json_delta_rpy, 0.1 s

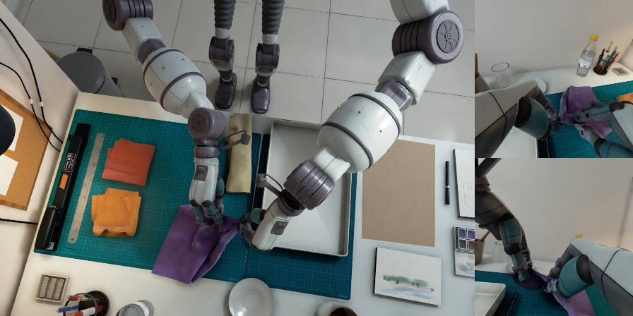R 813 15 90, 57 29 -77, 82 -29 49, 0, tips 20 46 155, 30 63 155, 6 62 155. L 821 89 101, -16 -50 -85, -98 -3 21, 0, tips 20 -49 154, 30 -64 155, 6 -63 155. Base. Camera 924 78 1038, -29 -3 -96, -14 99 1

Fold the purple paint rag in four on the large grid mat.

{"right": {"position": {"x": 0.2, "y": -2.4, "z": -0.1}, "rotation": {"roll": -0.5, "pitch": 0.2, "yaw": 0.6}, "thumb": {"thumb_x": -0.5, "thumb_y": -1.3, "thumb_z": 0.7}, "middle": {"middle_x": -0.3, "middle_y": 0.9, "middle_z": 0.9}}}
